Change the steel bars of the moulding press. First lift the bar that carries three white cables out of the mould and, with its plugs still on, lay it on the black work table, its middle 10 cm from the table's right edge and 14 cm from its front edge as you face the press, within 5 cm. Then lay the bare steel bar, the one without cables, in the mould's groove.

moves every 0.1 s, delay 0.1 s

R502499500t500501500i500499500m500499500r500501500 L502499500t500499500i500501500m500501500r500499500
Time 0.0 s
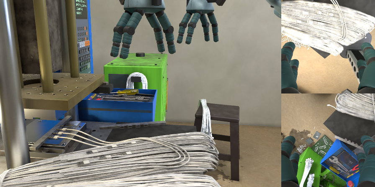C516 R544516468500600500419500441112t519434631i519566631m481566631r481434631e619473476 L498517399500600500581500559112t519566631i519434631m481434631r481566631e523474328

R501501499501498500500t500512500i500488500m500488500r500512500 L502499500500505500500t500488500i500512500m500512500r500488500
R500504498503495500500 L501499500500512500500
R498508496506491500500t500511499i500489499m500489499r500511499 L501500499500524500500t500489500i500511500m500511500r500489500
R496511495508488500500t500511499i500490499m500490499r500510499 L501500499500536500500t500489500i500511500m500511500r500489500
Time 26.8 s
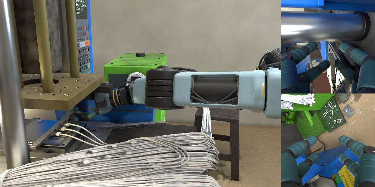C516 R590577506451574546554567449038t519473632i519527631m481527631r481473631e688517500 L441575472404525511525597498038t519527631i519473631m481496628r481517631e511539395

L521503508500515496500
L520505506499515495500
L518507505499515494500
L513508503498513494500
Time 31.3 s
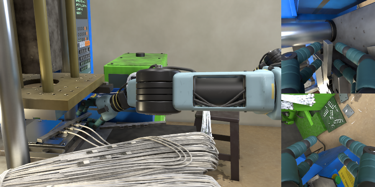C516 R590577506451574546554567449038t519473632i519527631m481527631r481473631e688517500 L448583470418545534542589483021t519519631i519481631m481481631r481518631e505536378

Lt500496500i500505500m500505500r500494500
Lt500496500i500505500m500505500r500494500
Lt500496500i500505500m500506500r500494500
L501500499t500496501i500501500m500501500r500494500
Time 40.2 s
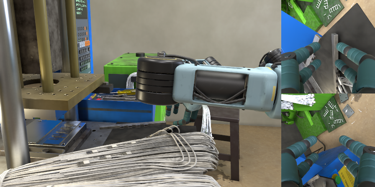C516 R590577506451574546554567449038t519473632i519527631m481527631r481473631e688517500 L528582467464582544549557434027t518522631i519478631m481478631r481521631e506530379

L489488513486512490500e503489510
L490493514486512491500
L492499514485512492500
L493504515485512493500
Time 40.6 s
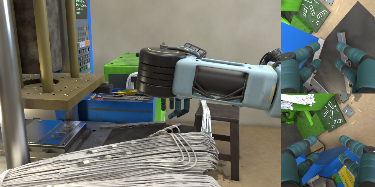C516 R590577506451574546554567449038t519473632i519527631m481527631r481473631e688517500 L524578472480592533544539419027t518522631i519478631m481478631r481521631e506526381

L494507515484512493500
L494508515484512493500
L494508515484512493500
L494508514485511494500
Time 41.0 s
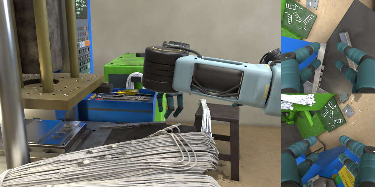C516 R590577506452574546554567449038t519473632i519527631m481527631r481473631e688517500 L522581477492598516534518408027t518522631i519478631m481478631r481521631e509527391

L495507513487510495500
L497505510490508496500
hold
hold
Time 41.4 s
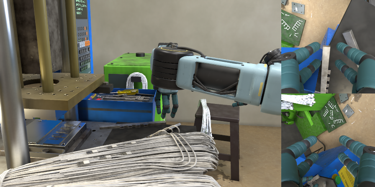C516 R590577506452574546554567449038t519473632i519527631m481527631r481473631e688517500 L520584481500600501523501403027t518522631i519478631m481478631r481521631e515528403

hold
hold
L500499499500500500500
L500500500
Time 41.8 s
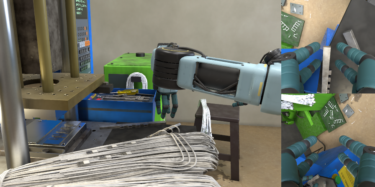C516 R590577506451574546554567449038t519473632i519527631m481527631r481473631e688517500 L520584481500600500523500403027t518522631i519478631m481478631r481521631e516529404

L500502500
L500506500
L500510499
L500513499500499500500
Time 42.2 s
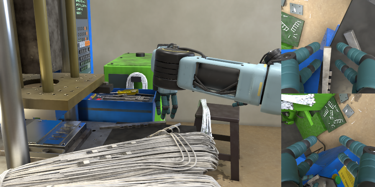C516 R590577506451574546554567449038t519473632i519527631m481527631r481473631e688517500 L520585481500600500523500403027t518522631i519478631m481478631r481521631e516529405

L500515500
L500515500
L500513500500499500500
L500510500
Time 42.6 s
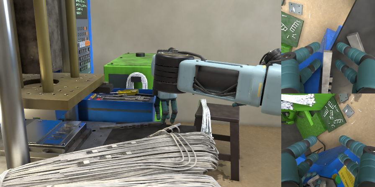C516 R590577506451574546554567449038t519473632i519527631m481527631r481473631e688517500 L520590482500600500524500403027t518522631i519478631m481478631r481521631e516531405

L500506499
hold
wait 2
Lt500495501i500506500m500506500r500496501
hold
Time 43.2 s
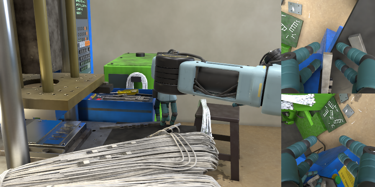C516 R590577506451574546554567449038t519473632i519527631m481527631r481473631e688517500 L520592482500600500524499403027t518522631i519478631m481478631r481521631e516532405

Lt500495500i500506500m500506500r500496500
L500503500501499501500t500493500i500506500m500501500r500494500
Lt500492499i500506500r500494500
Li500506500r500495500
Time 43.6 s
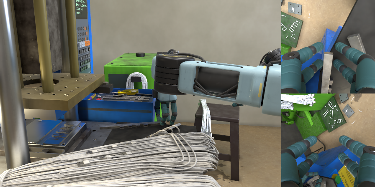C516 R590577506451574546554567449038t519473632i519527631m481527631r481473631e688517500 L520591481501600499524499403018t518519632i519485631m481483632r481517631e516532405

Lt500493499i500506499r500499499
Lt500494500i500506500
Lt500495500i500505500
Lt500495500i500504500r500499500
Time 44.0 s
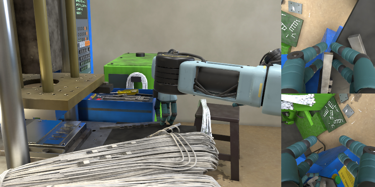C516 R590577506451574546554567449038t519473632i519527631m481527631r481473631e688517500 L520591481500600500525500403003t518511631i519492631m481482632r481515631e516532405

Lt500494500r500500501
Lt500495497i500508496m500510496r500492497
Lt500486491i500523486m500525488r500477489
Lt501479485i500534474m500536478r500464478
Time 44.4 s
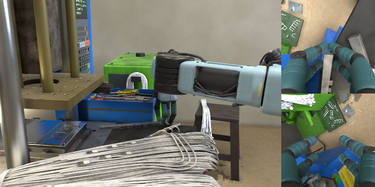C516 R590577506451574546554567449038t519473632i519527631m481527631r481473631e688517500 L520592482500600500525500403000t518507631i519494632m481483631r481515631e516532405

Lt501477485i500535472m500537476r500463476
Lt500478486
hold
Lt500481488i500531476m500533480r500466480
Lt500487492i500524484m500525487r500474487
Lt500494496i500515491m500517493r500483493
L500501500t500500499i500505497m500507498r500492498
L502501503501497499500t500503500i500500499m500503499r500496499e502499503
L504501506501493498500i500499499e504499505
